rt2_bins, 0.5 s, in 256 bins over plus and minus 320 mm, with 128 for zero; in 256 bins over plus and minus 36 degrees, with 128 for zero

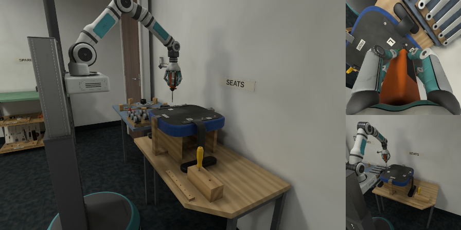R 635 78 422, -2 -2 -100, 99 -16 -2, 39, tips 0 -29 146, 25 -5 145, 8 22 145, -23 20 145, -26 -11 146. Base. Camera -3 -1123 608, 45 84 -30, 88 -47 1

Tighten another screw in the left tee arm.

0 134 128 124 128 128 128 216 128 128 128 128 128 128 128 128 128 128 128 128 128 128 128 128 128 128
